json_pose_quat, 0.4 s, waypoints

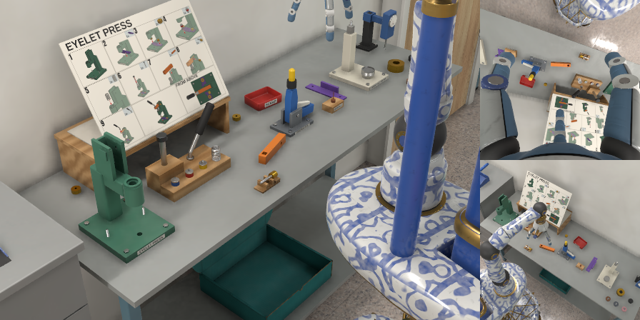R 395 -4 408, 0 0 -100, 0 100 0, 142, tips 0 -82 147, 71 41 147, -71 41 147. Base. Camera -735 1003 1033, 69 -46 -56, -57 -82 -2
{"arm": {"position": [0.395, -0.004, 0.408], "rotation": [0.000, 0.000, 1.000, 0.000], "gripper": 0.142, "thumb": [0.000, -0.082, 0.147], "index": [0.071, 0.041, 0.147], "middle": [-0.071, 0.041, 0.147]}, "base": [0.000, 0.000, 0.000]}

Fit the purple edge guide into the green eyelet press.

{"arm": {"position": [0.396, -0.004, 0.408]}, "base": [0.050, -0.115, 0.075]}
